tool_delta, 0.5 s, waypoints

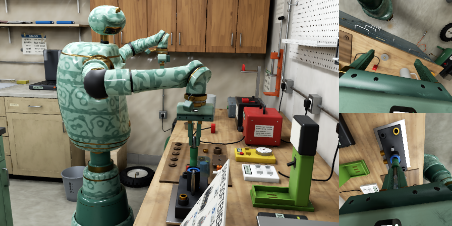R 82 329 951, 0 100 0, -99 0 10, 11. L -41 232 1830, 0 100 0, -4 0 100, 110. Base. Camera 542, 0 24 97, 100 -1 0

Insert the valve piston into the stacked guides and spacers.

R500499524500501499496 L500500500 B500500500
